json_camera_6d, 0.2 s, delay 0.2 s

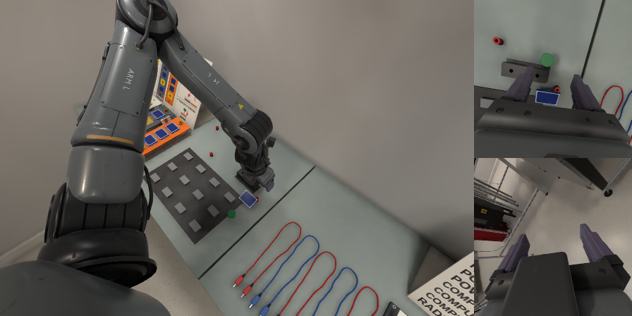R -465 711 91, -68 71 19, -13 -37 92, 94. L 81 76 717, 21 42 88, 70 56 -43, 68. Base. Head 72 52. Camera 1462, 0 -62 -78
{"right": {"position": [-0.465, 0.711, 0.091], "rotation": [-0.723, -0.598, -0.347, -0.132, -0.373, 0.918], "gripper": 0.094}, "left": {"position": [0.081, 0.076, 0.717], "rotation": [0.679, -0.713, 0.173, 0.703, 0.564, -0.433], "gripper": 0.068}, "base": [0.000, 0.000, 0.000], "head": [1.248, 0.902]}

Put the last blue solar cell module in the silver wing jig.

{"right": {"position": [-0.465, 0.711, 0.091], "rotation": [-0.723, -0.598, -0.346, -0.132, -0.373, 0.919], "gripper": 0.094}, "left": {"position": [0.081, 0.076, 0.717], "rotation": [0.680, -0.713, 0.172, 0.702, 0.564, -0.435], "gripper": 0.068}, "base": [-0.009, -0.004, 0.000], "head": [1.247, 0.902]}
